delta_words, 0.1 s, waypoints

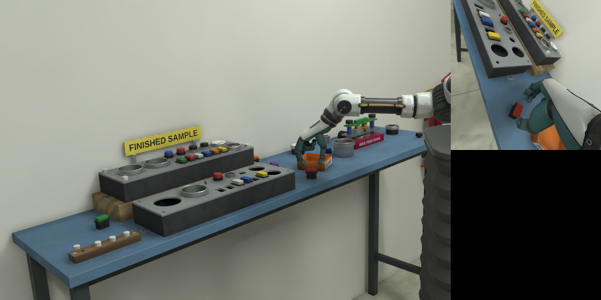R 259 474 1669, 0 100 0, -98 0 22, 40, tips 15 19 125, 24 74 126, 6 75 125, -10 40 66, -22 40 59. Base. Camera 535, -1 24 97, 100 6 0

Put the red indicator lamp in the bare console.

R left 1 down 13 close 1t500501500i500500500m500499500r500500500l500500500 B500500500
